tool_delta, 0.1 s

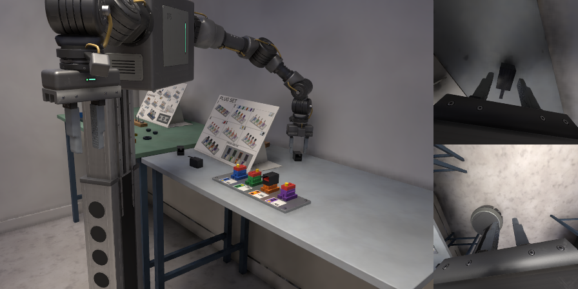R -211 161 591, 0 100 1, -65 0 -76, 28. L 383 459 1629, 0 100 0, 100 0 0, 52. Base. Camera 503, 1 26 97, 100 -2 0

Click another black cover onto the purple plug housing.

R500500500 L500500513499500500500 B500500500
